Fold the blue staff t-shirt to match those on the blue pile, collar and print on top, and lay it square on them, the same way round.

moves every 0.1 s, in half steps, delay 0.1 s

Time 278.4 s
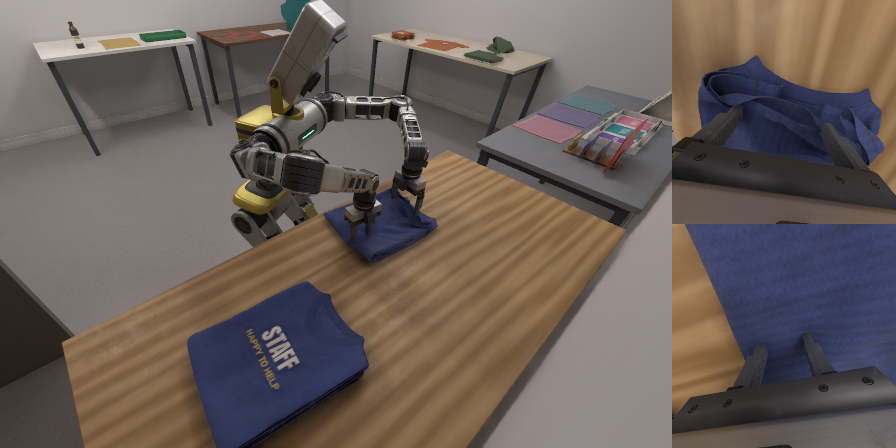C541 R527684444500600500583500555049e487594395 L571681484500600500556500417108e567618556

L532500520
L532502520
L529502519e499492516
L527500516
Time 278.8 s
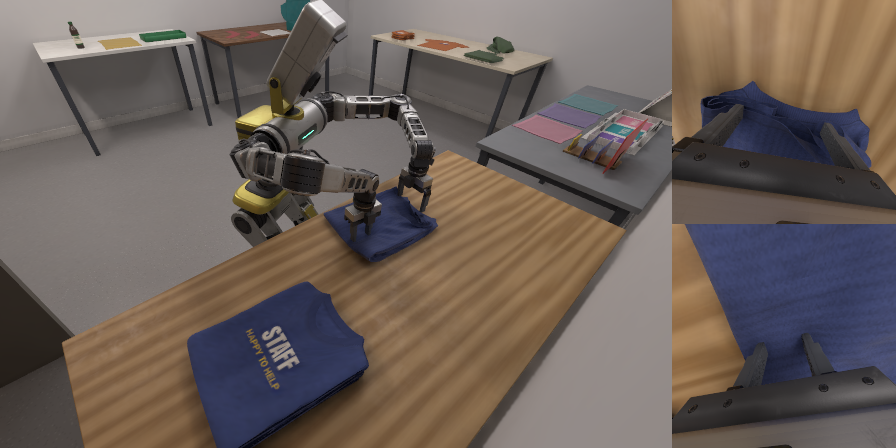C541 R527684444500600500583500555049e487594395 L577681488500600500556500417108e567618560

L525500515
L519502513
L516502510
L512500507
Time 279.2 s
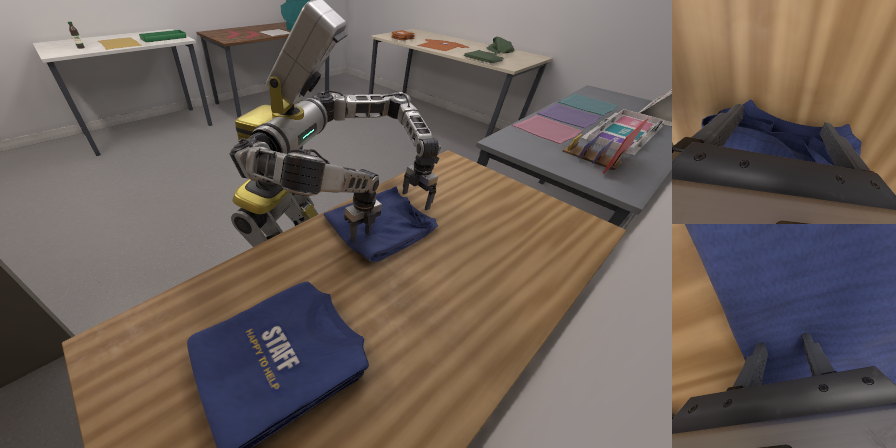C541 R527684444499600500583500555049e487594395 L582681492500600500556500417108e566617562

L507496506
L504492503
L503486501
L503482501
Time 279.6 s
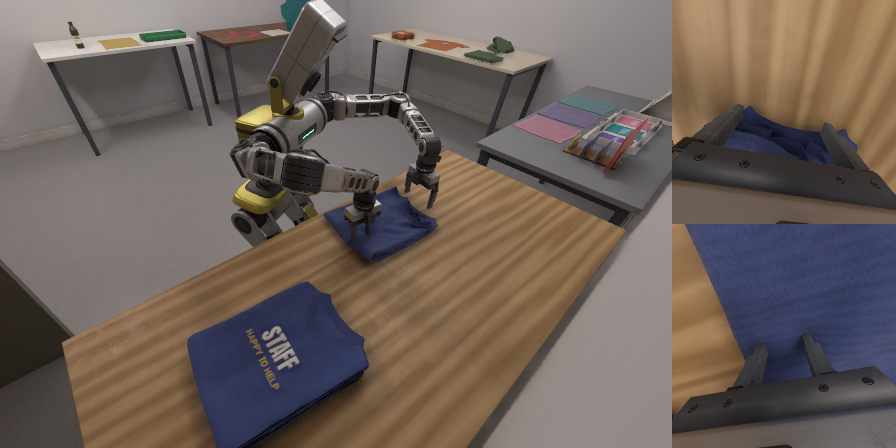C541 R527684444499600500583500555049e487594395 L584681493500600500556500417108e566617563

L503478501
L503474501
L503472501
L501470502
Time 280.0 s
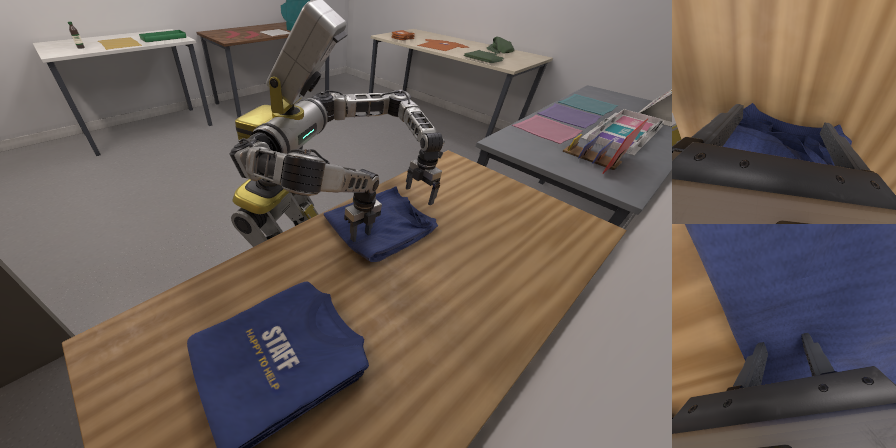C541 R527684444499600500583500555049e487594395 L585676493500600500556500417108e566615563

L500470500
L500470500
L500472500
L500476500
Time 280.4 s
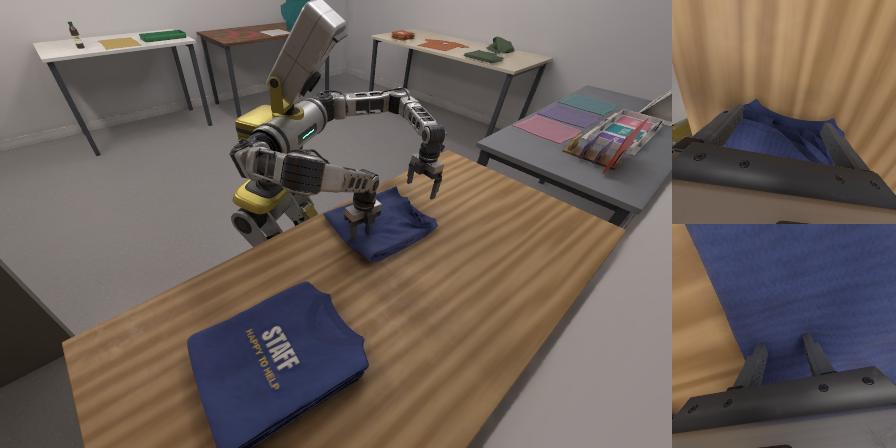C541 R527684444499600500583500555049e487594395 L585670493500600500556500417108e566613563

L500486500
hold
hold
L496500478500500500494
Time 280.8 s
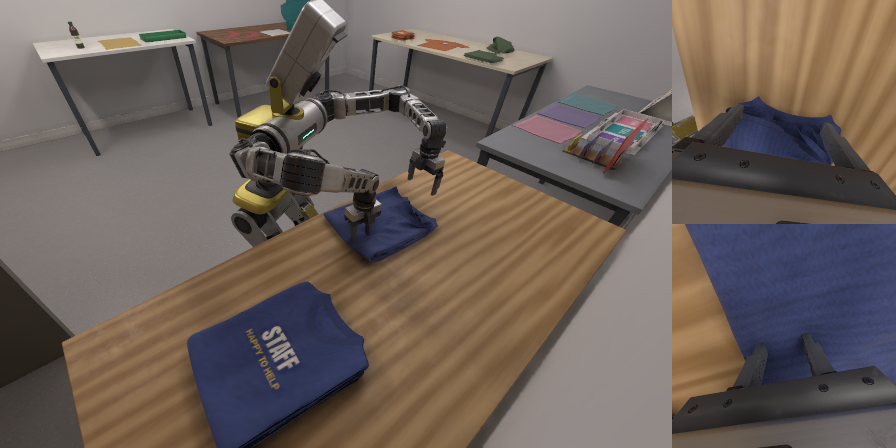C541 R527684444499600500583500555049e487594395 L585666494500600500556500417108e566612563

L491500458500500500485
R499502498 L486500447e505492449
L485500445500500500489
L486500442
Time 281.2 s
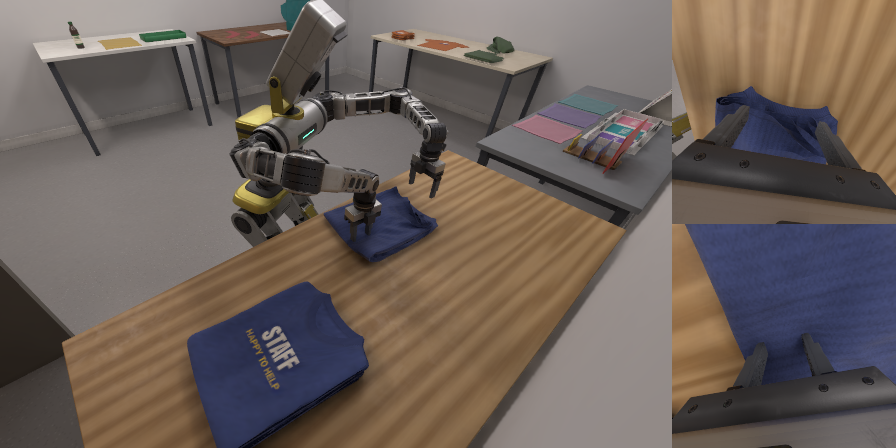C541 R527684444499600500583500555049e487594395 L583666486500600500556500417093e567611557

L483502441500500500489
L483502441
L483500444499500498488
L484500448
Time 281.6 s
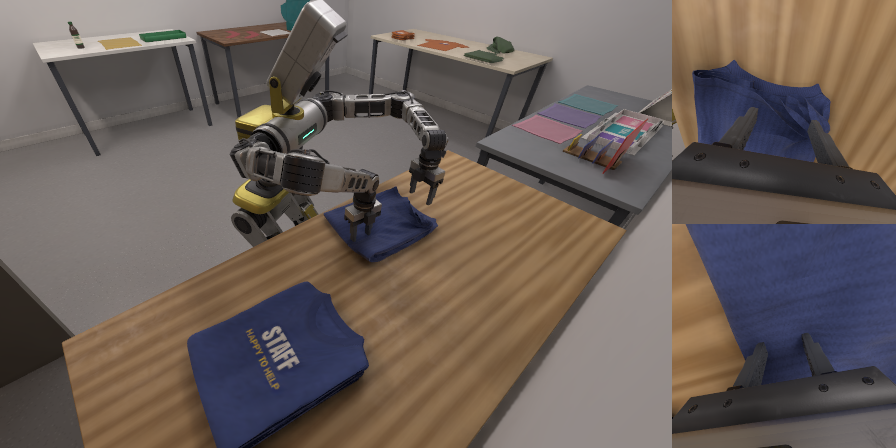C541 R527684443499600500583500555049e487594395 L580666474500600500556500417071e567611545

L483500450500502500488
L482500453
L480500458500500500490e490494460
L480500463
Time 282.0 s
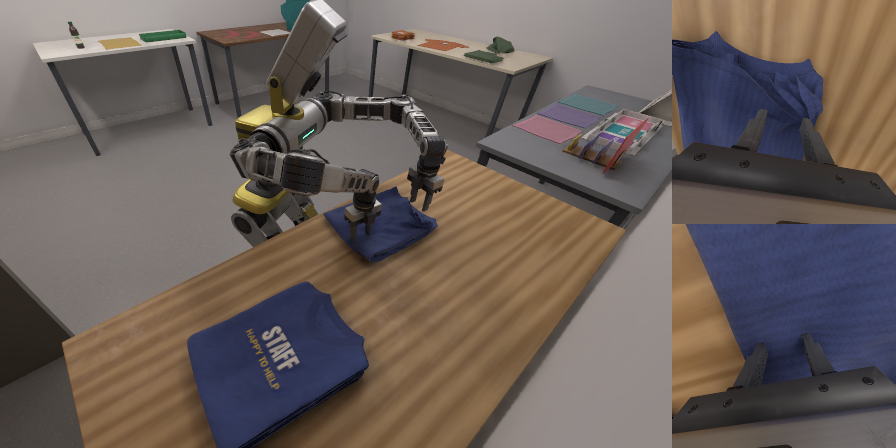C541 R527684443499600500583500555049e487594395 L576666463500600500555500416047e565612535

L482502466
L483514473
L485526478500500500497
L485538483
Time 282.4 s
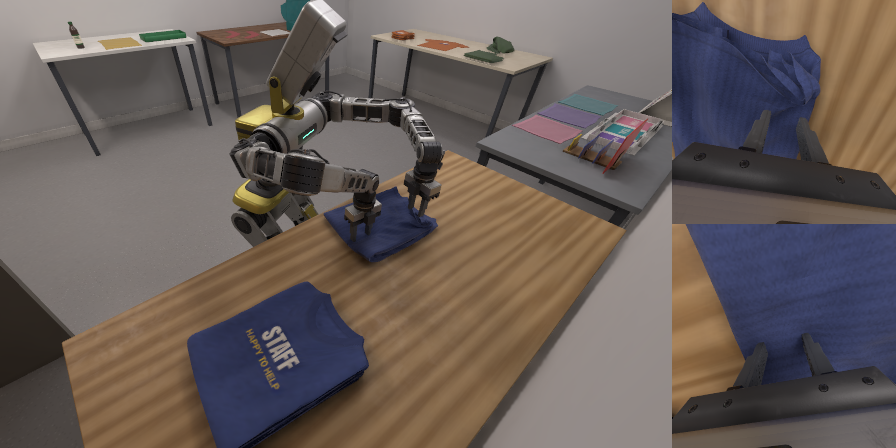C541 R527684443499600500583500555049e487594395 L572667456500600500555500417037e563611528

L485548483
L489550485
L491544491
L502526499
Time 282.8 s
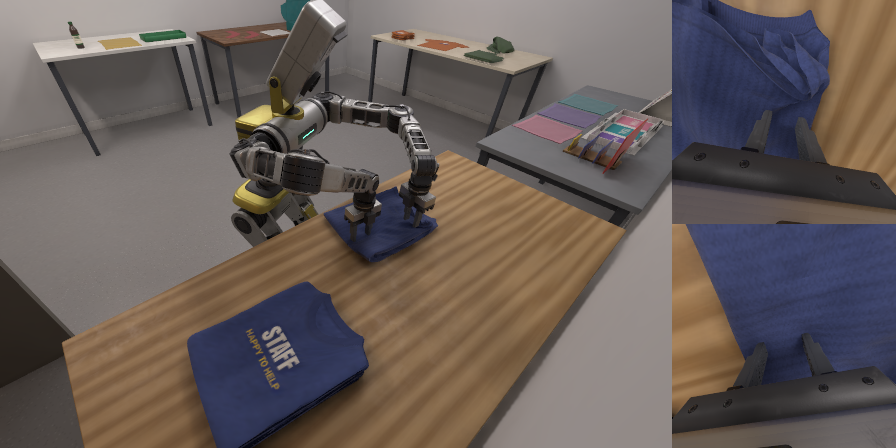C541 R527684443499600500583500555049e487594395 L569677453500600501555500417034e562616524

L515510508
L524502513497500499497
L525502515e507492514
L526504517500500500500e505492515
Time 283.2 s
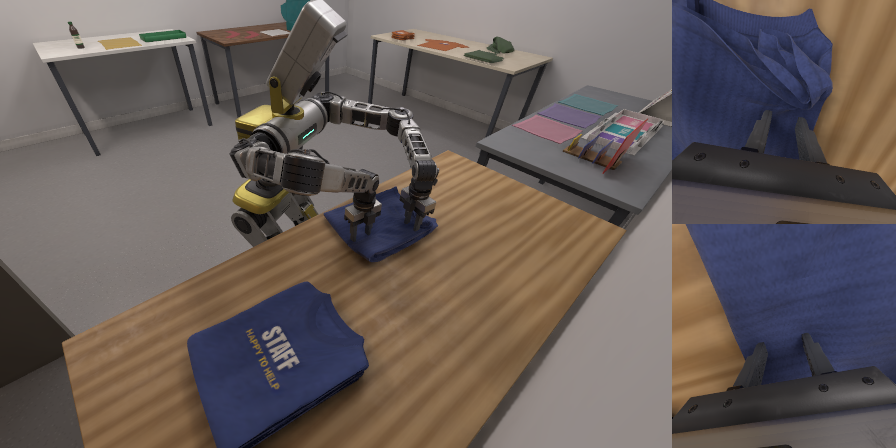C541 R527684443500600500583500555049e487594395 L571680454500600500555500417032e563618525

L526502517e503500512
L526502517e504504514
L529502519
L534502521
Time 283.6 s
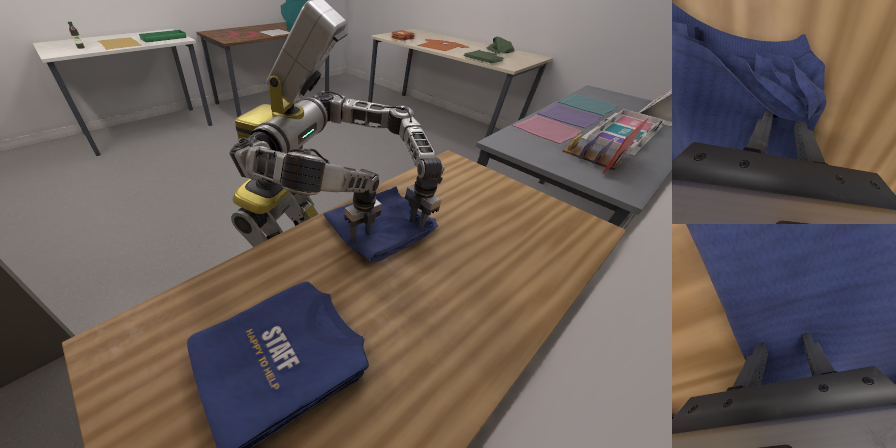C541 R527684443500600500583500555049e487593395 L577681457500600500555500417031e563618528

L536500521500500500503
L537502522500500500503
L539502526500500500497
L539502526
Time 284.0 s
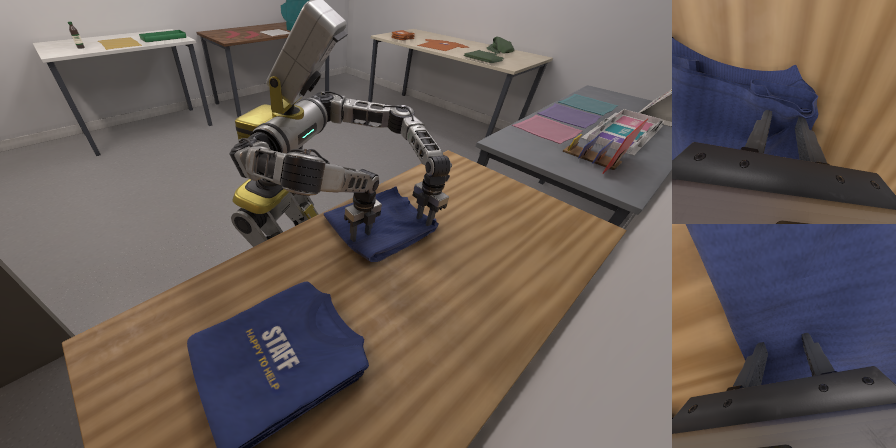C541 R527684443500600500583500555049e487593395 L584681462500600500555500417034e564618531

L538502524
L534502521
L529500519
L520500515
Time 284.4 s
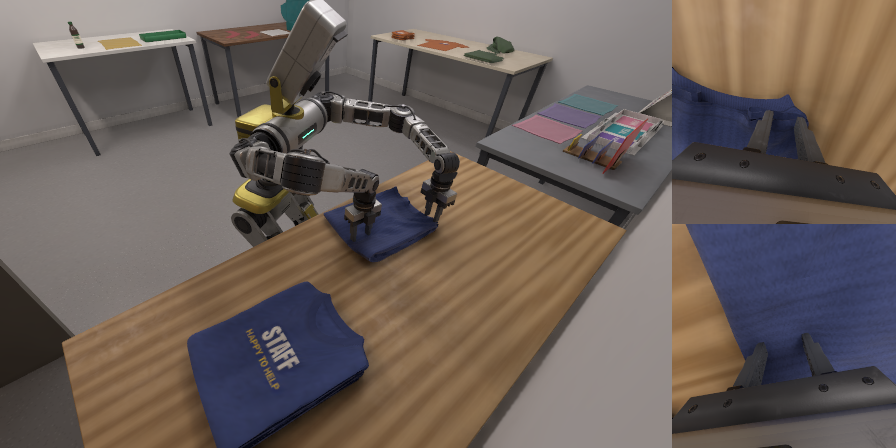C541 R527684444499600500583500555049e487593395 L592681467500600500555500417031e565619534

L514498511500500500505
L508494507
L503486507
L497478508
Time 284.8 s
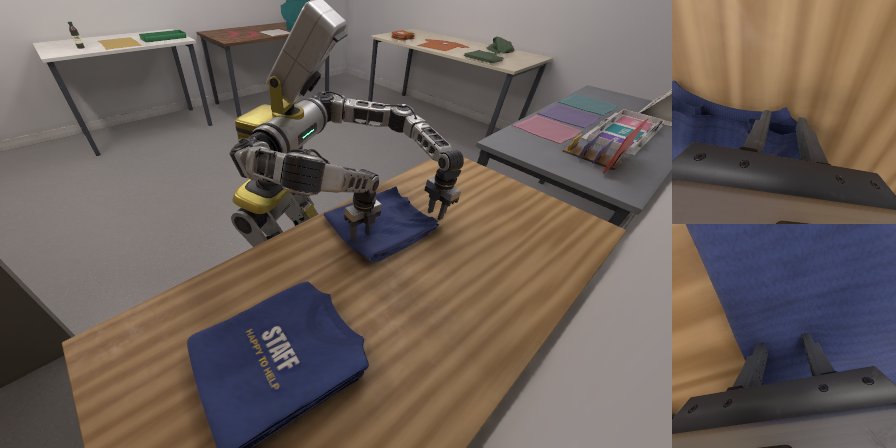C541 R527684443499600500583500555049e487593395 L595681470500600500555500417036e565619535

L495472509500500500504
L495468509e501478513
L494464510e501474517
L491464509
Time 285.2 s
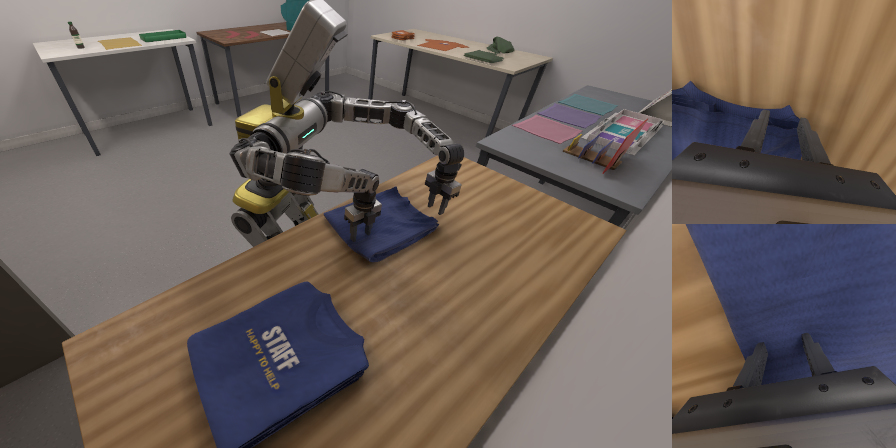C541 R527684443499600500583500555049e487593395 L595675472500600500555500417040e566616538

L489464510500500500504
L489466510
L491468509
L494482505
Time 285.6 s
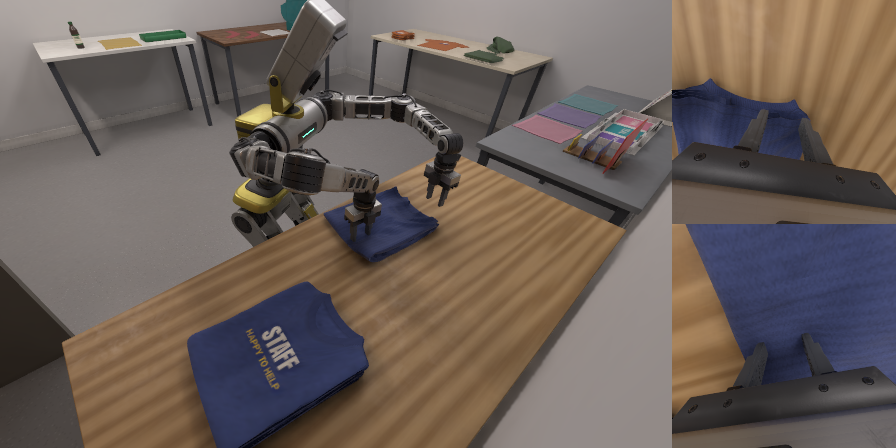C541 R527684444499600500583500555049e487593395 L592668474500600500555499417044e566612541

hold
hold
hold
R500492500 L481498498500492500500
R499482498500498500500 L463498497500484500500
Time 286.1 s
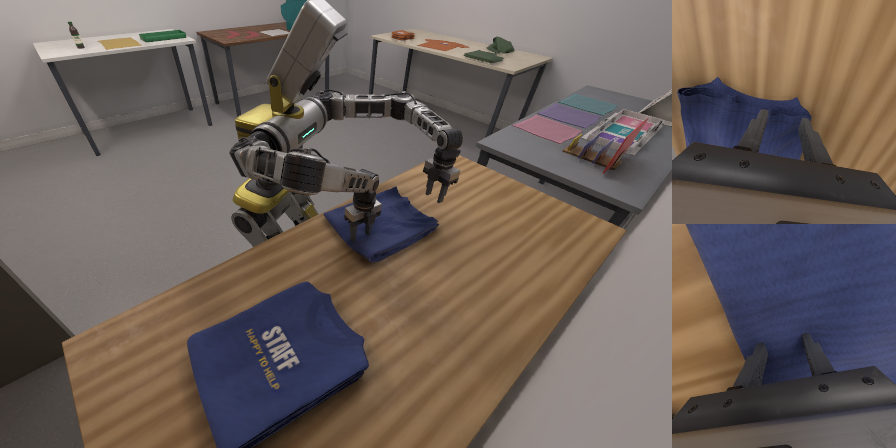C541 R527684444499600500583500555049e487593395 L592665474500600500555500417044e566611542

R499474498 L454496497500480500500
R499472498 L452496496500478500503
R501474497 L449498495500476500500e499490507
R501476497499500498503 L447498496501476502500
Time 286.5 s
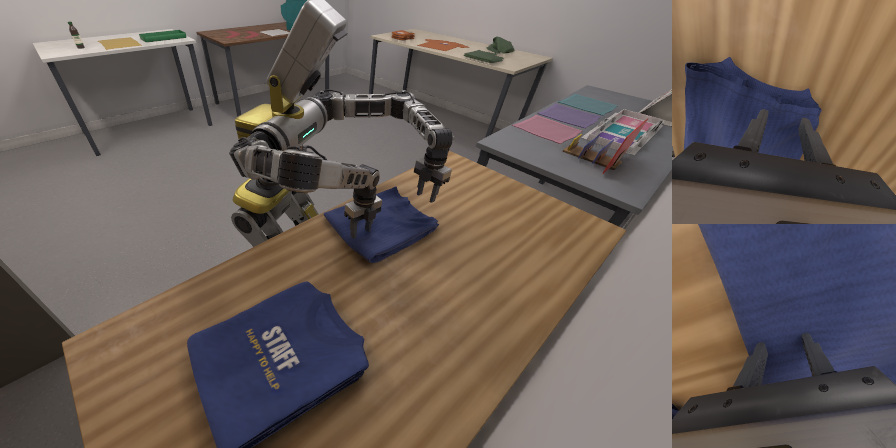C541 R527679443500600500583500556049e485591395 L583665474501600500566499425047e567610544

R502478495 L445498495501474502500
R501482493 L442498494501472502500
R504486485501500497500 L440500495500472500500
R505488478503500496500 L440500495500472500500
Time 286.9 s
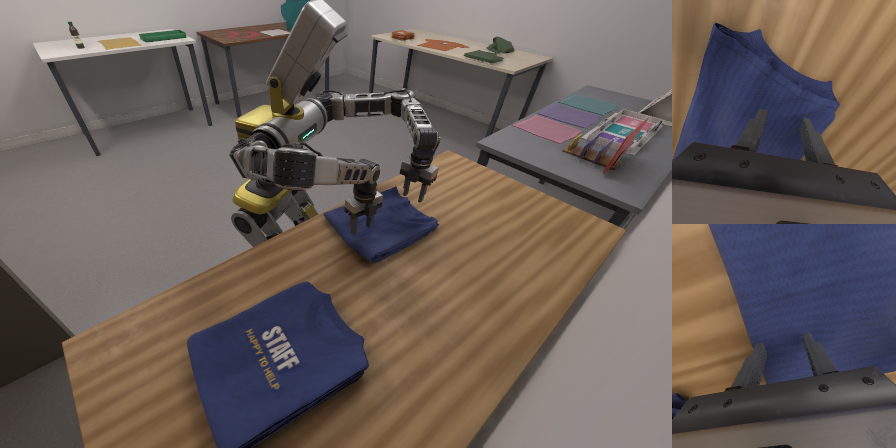C541 R527675442500600500583500556052e482589394 L571664473500600500579500439047e566609545

R506490471505500496500 L439498493500470500500
R506492466503500496503 L437498492501470502503e498492486
R507494463502500495500 L438500494501470502500e497488484
R505494464502500495500 L439502493500470500500
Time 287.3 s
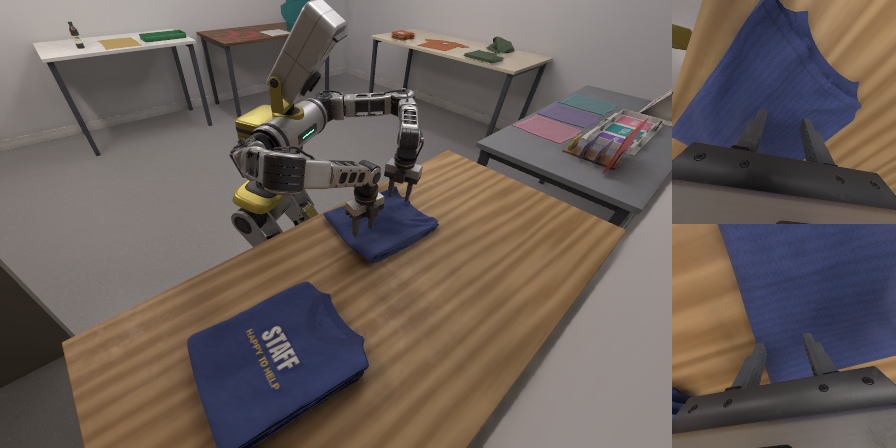C541 R528672436503600502583496556054e477590390 L558664471500600500590500457050e566608543

R503498468503500496500 L438502491500468500500
R500500471505500496500 L438500491500468500500
R499502474504500494500 L440500495500468500500
R497504475504500494500 L443502496501468497503
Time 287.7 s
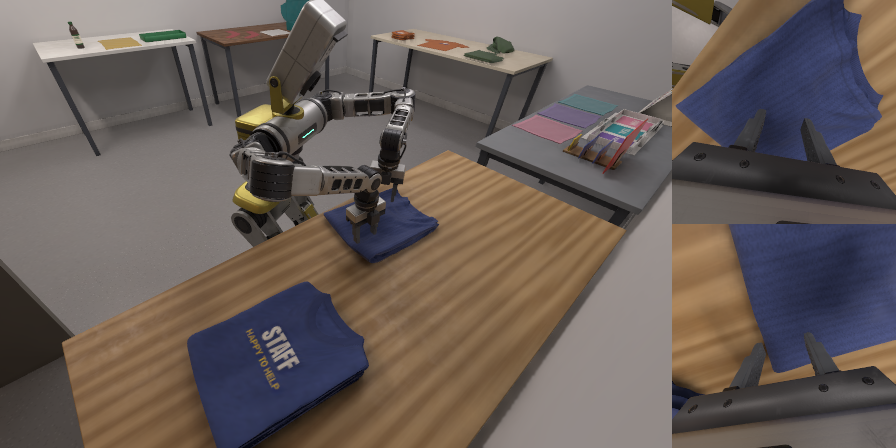C541 R529672429507600505583492556055e471592386 L545664469501600500598499479050e565606539

R498506477504500494500 L446504494503468496500
R496506478502500495500 L448504493502470495500
R495506480503500496500 L449506495502470495500
R496506482503500496500 L449508495500470496500e485486463
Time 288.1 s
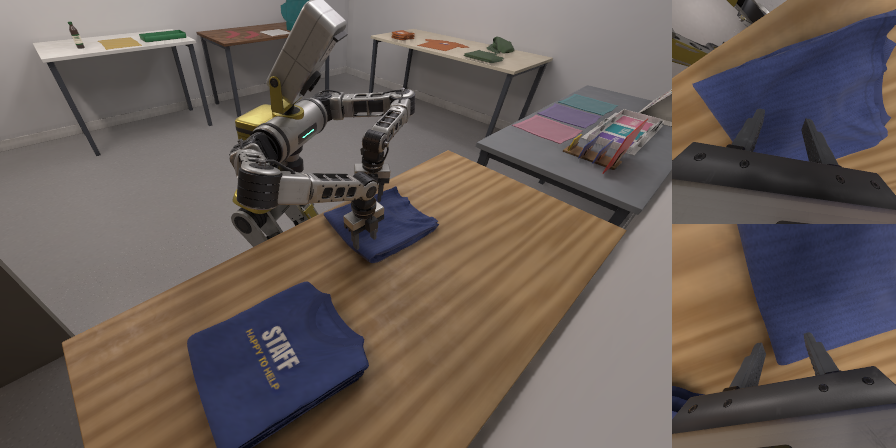C541 R528673424511599507582487556055e465594383 L533665468504600502600496501053e564604532

R499506487e488500497 L451508494501470497500
L453508494501470497500
L453510494502472495500
L452512492502474495500
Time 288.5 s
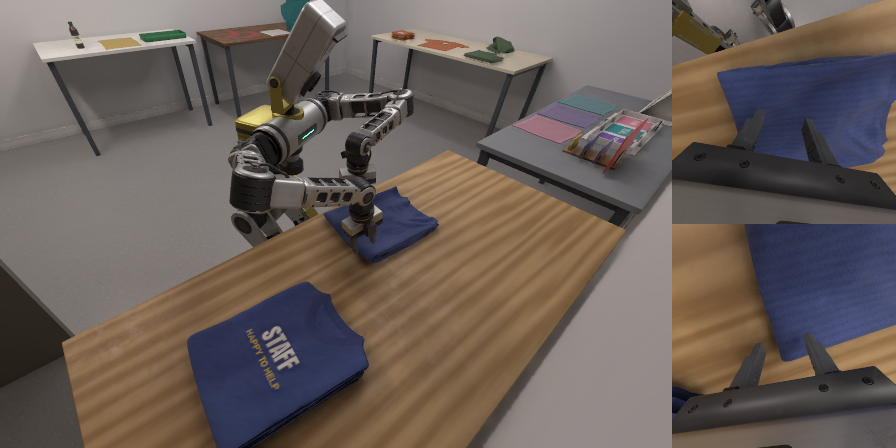C541 R528674422513599509582485555055e462595383 L523666467506600503597493523053e560602524

L453510489500474496500
L454512486500474496500
L455514484502476495500
L455518484502480495500
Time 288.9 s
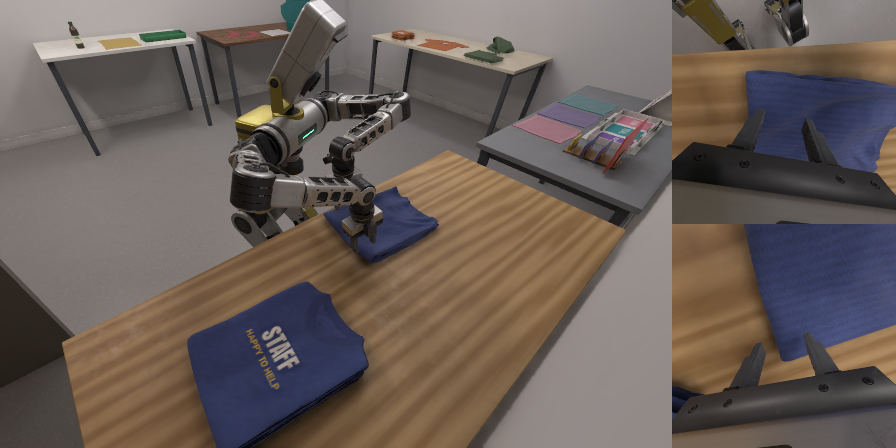C541 R528674422513599508582485555055e462595383 L513669465509599506590489541053e556602514

L456522481501482493500
L458522482501484493500
L474514488500490496500
L491504495500496500500
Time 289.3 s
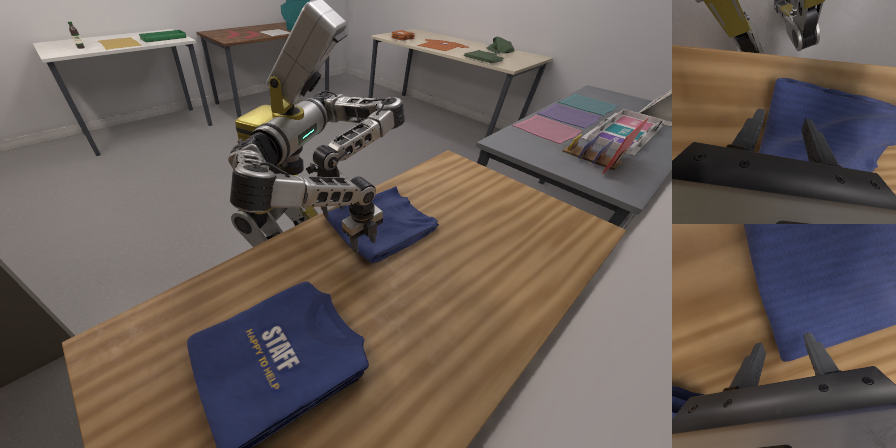C541 R528674422513599508582485555055e463595383 L503673461513599509583484553053e548603504

hold
hold
R500508500 L500508500
R500516500e499516494 L500518500
